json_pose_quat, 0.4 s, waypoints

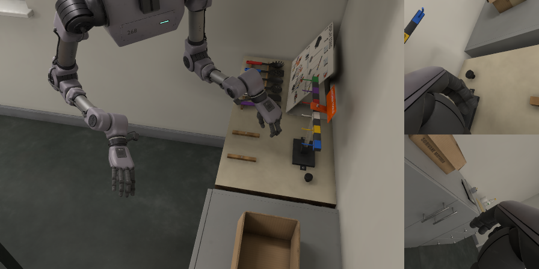R 368 -283 115, 34 -40 -85, 94 4 35, 96, tips 15 -12 123, 26 105 124, 5 106 125, -16 106 122, -40 102 103. L 418 314 121, -2 18 -98, -99 -11 0, 42, tips 15 -19 125, 23 -76 125, 5 -76 125, -11 -40 66, -27 -38 59. Base. Camera 1154 -419 1148, -60 35 -72, 51 86 -1
{"right": {"position": [0.368, -0.283, 0.115], "rotation": [0.271, 0.691, 0.670, -0.020], "gripper": 0.096, "thumb": [0.015, -0.012, 0.123], "index": [0.026, 0.105, 0.124], "middle": [0.005, 0.106, 0.125], "ring": [-0.016, 0.106, 0.122], "little": [-0.040, 0.102, 0.103]}, "left": {"position": [0.418, 0.314, 0.121], "rotation": [0.062, -0.741, 0.665, 0.068], "gripper": 0.042, "thumb": [0.015, -0.019, 0.125], "index": [0.023, -0.076, 0.125], "middle": [0.005, -0.076, 0.125], "ring": [-0.011, -0.040, 0.066], "little": [-0.027, -0.038, 0.059]}, "base": [0.000, 0.000, 0.000]}

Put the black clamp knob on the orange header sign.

{"right": {"rotation": [0.270, 0.691, 0.670, -0.020]}, "left": {"position": [0.559, 0.334, 0.082], "rotation": [0.139, -0.729, 0.658, 0.124], "thumb": [0.015, -0.018, 0.125], "middle": [0.005, -0.075, 0.125], "ring": [-0.012, -0.041, 0.065]}}
